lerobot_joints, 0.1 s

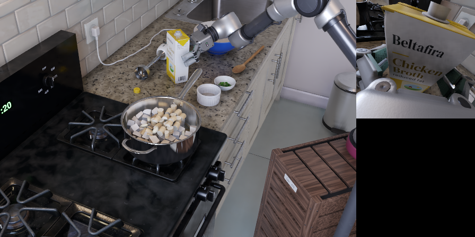R joints -25 47 91 -91 -60 47, 849 434 95, -8 93 -37, 100 8 -1, 112. Camera -499 938 879, 74 -28 -61, -34 -94 2
{"j1.pos": -25.2, "j2.pos": 46.6, "j3.pos": 91.0, "j4.pos": -90.5, "j5.pos": -60.4, "j6.pos": 46.9, "grip.pos": 100}

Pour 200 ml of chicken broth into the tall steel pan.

{"j1.pos": -25.3, "j2.pos": 46.4, "j3.pos": 91.3, "j4.pos": -90.1, "j5.pos": -60.1, "j6.pos": 46.8, "grip.pos": 73}
